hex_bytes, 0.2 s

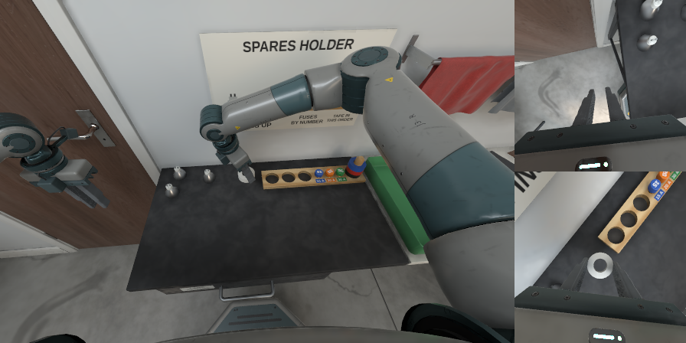R -39 541 445, 25 95 18, 57 0 -82, 58. L -469 509 303, 1 100 1, 100 -1 3, 26. Base. Head -4 50. Camera 1422, 0 77 64, 100 0 0

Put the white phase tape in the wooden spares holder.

9B08DE7CB800800800942800800800800800800CC8800800800800800
